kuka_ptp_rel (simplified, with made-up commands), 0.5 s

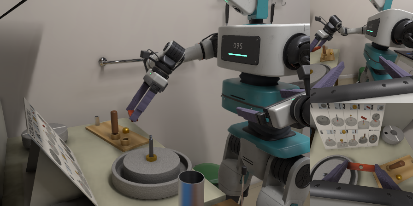R joints 74 22 -73 111 -139 107 85, 531 -83 186, 59 -12 -80, -20 -98 1, 96. L joints -12 51 26 115 -38 103 -51, 247 236 264, -25 -95 -18, -93 19 30, 128. Torso joints 385. Base. Camera 808 795 476, -37 -89 -27, -92 39 -3

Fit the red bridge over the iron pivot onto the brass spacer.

R: PTP_REL {A1 13.50, A2 -22.57, A3 -16.51, A4 -21.37, A5 11.30, A6 -3.30, A7 21.52}
R: GRIP(86.0)
L: PTP_REL {A1 -0.08, A2 -0.18, A3 -0.15, A4 -0.06, A5 -0.28, A6 0.07, A7 -0.22}
SET_torso({t1 2.0})
